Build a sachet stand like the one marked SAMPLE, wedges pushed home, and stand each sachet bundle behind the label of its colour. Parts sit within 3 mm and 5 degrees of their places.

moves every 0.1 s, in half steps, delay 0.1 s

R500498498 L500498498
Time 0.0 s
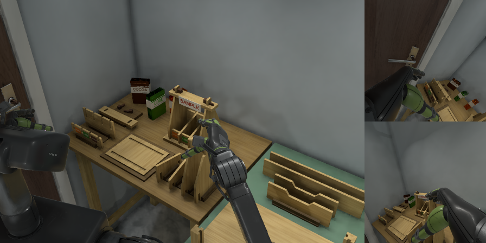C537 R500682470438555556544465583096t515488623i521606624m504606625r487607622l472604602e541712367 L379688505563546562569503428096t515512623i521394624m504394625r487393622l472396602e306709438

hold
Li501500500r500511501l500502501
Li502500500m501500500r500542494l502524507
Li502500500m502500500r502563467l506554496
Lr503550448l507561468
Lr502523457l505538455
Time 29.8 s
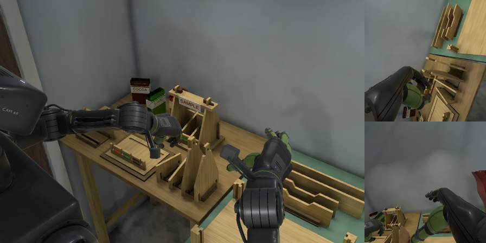C537 R532647414472555579578465552096t515488623i521606624m504606625r487607622l472604602e522677306 L482699482486591538409504459015t515468624i524438625m506438625r490460566l479461560e395674482

B496501456
B497500468
B499500482
hold
hold
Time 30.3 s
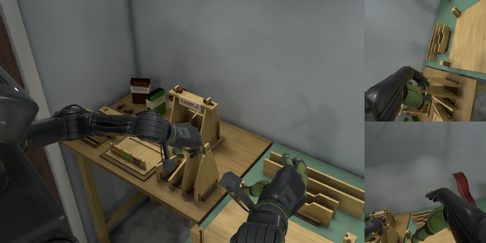C537 R536647397482555582584465542096t515488623i521606624m504606625r487607622l472604602e510677289 L495699471491591540404504471015t515468624i524438625m506438625r490460566l479461560e411674482

hold
hold
hold
hold
hold
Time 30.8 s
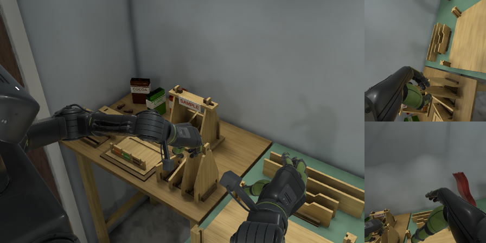C537 R535647398482555582584465542096t515488623i521606624m504606625r487607622l472604602e510677289 L495699472491591540404504471015t515468624i524438625m506438625r490460566l479461560e411674482

hold
L481502516501498494500t500502500i500498500m500497500
L463508537503498485500
L445516557503496479500
L432520572503494477500m500499501
L427520578503492475500
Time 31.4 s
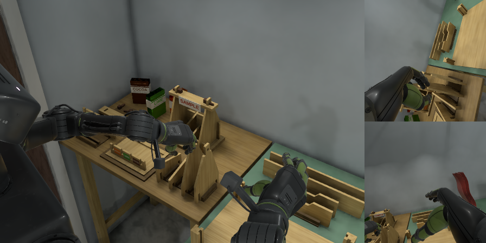C537 R536647398481555582584465542096t515488623i521606624m504606625r487607622l472604602e510677289 L489701479499591541406513469019t515470624i524436625m506436625r490460566l479461560e399676485

L427520578501492477500
L427522578500492480500e386470503
L427522580500490482500e395462499
L429520579498490484500e408460494
L429520579497490486500e423456493
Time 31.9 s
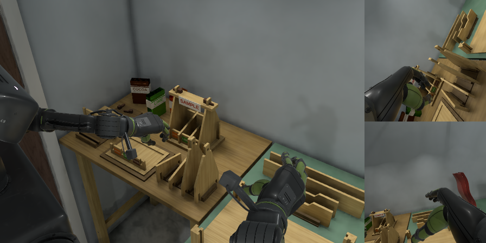C537 R535647398482555582584465542096t515488623i521606624m504606625r487607622l472604602e510676289 L470707500514589543413532462020t515470624i524436625m506435626r490460566l479461560e366671487

L429520579495488489500
L429520577494488491500
L429518579494488493500
L429518579493488495500
L431518579492488500500
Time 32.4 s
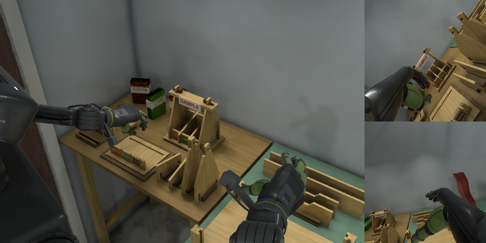C537 R535647398482555582584465542096t515488623i521606624m504606625r487607622l472604602e510677289 L451713522518590540421537451020t515470624i524436625m506435626r490460566l479461560e349659484

L431518579492488502500
L433518578491486504500
L433518576489486506500
L433516578490486508500
L433518576488484513500
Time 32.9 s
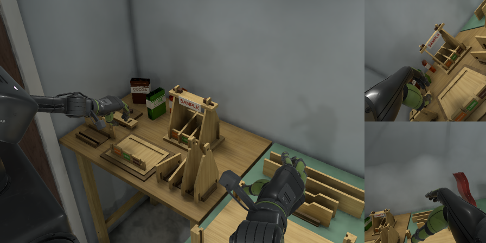C537 R535647398482555582584465542096t515488623i521606624m504606625r487607622l472604602e510677289 L433719544511594533427531439020t515470624i524436625m506435626r490460566l479461560e345653483

L435518576489484515500
L435518578487484517500
L433518578488484521500
L438518573488484521500
L450514560490486521500
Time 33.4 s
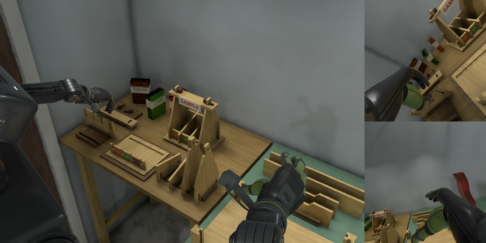C537 R535647398482555582584465542096t515488623i521606624m504606625r487607622l472604602e510677289 L415725565493597523434513426020t515470624i524436625m506435626r490460566l479461560e351656486

L463508545491490516500
L479504523496494511500
L491500506
hold
hold
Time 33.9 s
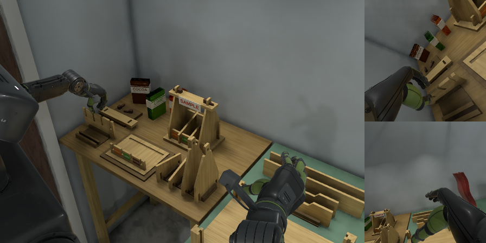C537 R535647398482555581584465542096t515488623i521606624m504606625r487607622l472604602e510677289 L406728576480597516439500421020t515470624i524436625m506435626r490460566l479461560e360660489

L500496498500500500500
hold
hold
hold
hold
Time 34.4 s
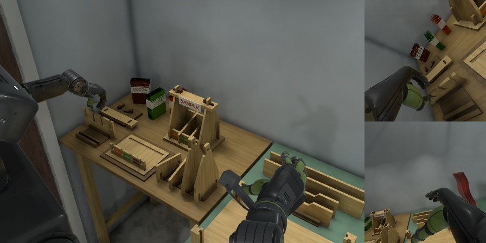C537 R535647398482555581584465542096t515488623i521606624m504606625r487607622l472604602e510677289 L406728576480597516439500421020t515470624i524436625m506435626r490460566l479461560e360660489

L501496496
L503496493
hold
hold
hold
L500508498e504498501
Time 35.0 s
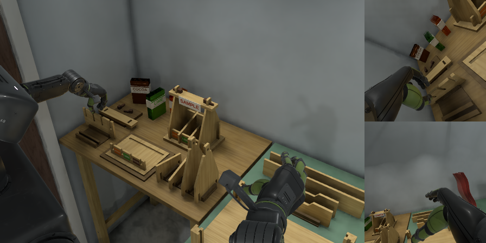C537 R535647398482555582584465542096t515488623i521606624m504606625r487607622l472604602e510677289 L406728575480597516439500421020t515470624i524436625m506435626r490460566l479461560e360660488

L502520498500502498500
L502528498
L501530496
L499528496
L497522497
